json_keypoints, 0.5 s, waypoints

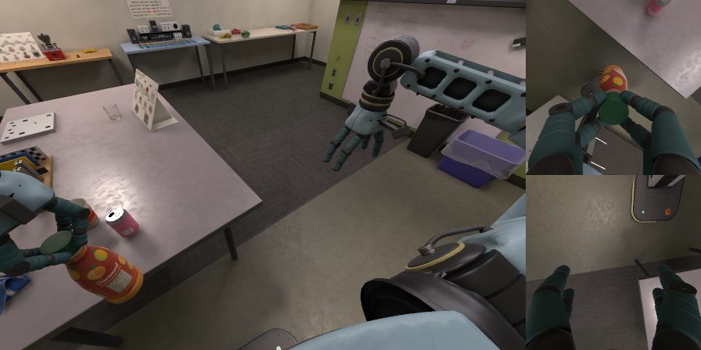R 374 -414 1115, 0 0 -100, 0 100 0, 112, tips 19 -66 131, 19 66 131, -19 66 131, -19 -66 131. L 376 187 1147, -1 0 -100, 74 -67 -1, 16, tips 18 16 130, 19 -16 130, -19 -13 130, -19 12 130. Base. Camera 127 -36 1425, 64 -31 -71, -43 -90 0
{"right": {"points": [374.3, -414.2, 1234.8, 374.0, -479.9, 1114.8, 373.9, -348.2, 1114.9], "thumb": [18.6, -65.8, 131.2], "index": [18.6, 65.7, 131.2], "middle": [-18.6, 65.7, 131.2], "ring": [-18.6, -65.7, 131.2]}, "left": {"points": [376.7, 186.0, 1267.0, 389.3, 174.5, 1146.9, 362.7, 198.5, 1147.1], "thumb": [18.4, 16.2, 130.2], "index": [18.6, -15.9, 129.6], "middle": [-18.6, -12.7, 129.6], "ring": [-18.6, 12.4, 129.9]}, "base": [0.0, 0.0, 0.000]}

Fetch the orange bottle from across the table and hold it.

{"right": {"points": [373.6, -414.1, 1235.0, 373.5, -479.9, 1115.0, 373.3, -348.2, 1115.0]}, "left": {"points": [376.3, 186.0, 1268.8, 383.2, 179.7, 1148.7, 368.0, 193.4, 1148.9], "thumb": [16.4, -9.0, 118.0], "index": [22.6, 21.1, 103.6], "middle": [-14.6, 15.3, 113.6], "ring": [-14.6, -15.6, 113.9]}, "base": [-1.0, 22.9, -0.009]}
